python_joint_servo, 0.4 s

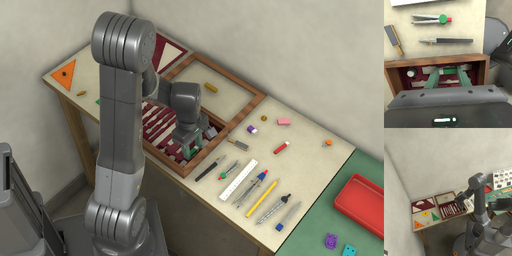R joints -57 29 116 -9 38 119, 311 230 30, 6 -9 -99, -82 -57 0, 43. Torso joints 370. Base. Camera 109 -518 1148, 16 59 -79, 97 -25 0
arm.servo_j([-0.995, 0.508, 2.025, -0.155, 0.657, 2.079])
arm.gripper.move(0.043)
torso.move(0.370)
base.move(0.000, 0.000, 0.000)

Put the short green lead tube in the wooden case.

arm.servo_j([-0.930, 0.511, 2.013, 0.003, 0.621, 1.893])
arm.gripper.move(0.033)
